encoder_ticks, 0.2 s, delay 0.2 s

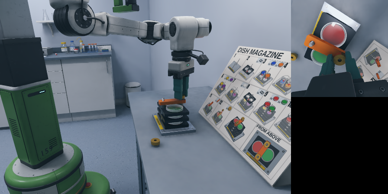R joints -78 82 92 117 -82 -92 152, 682 125 112, 0 0 -100, 19 98 0, 27. Torso joints 403. Base. Camera 922 -524 333, -49 81 -31, 86 50 -4
1160,2980,3094,3377,1117,1000,3780,27,403,0,0,2048

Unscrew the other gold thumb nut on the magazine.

1158,2936,3062,3376,1141,952,3230,17,403,0,0,2048
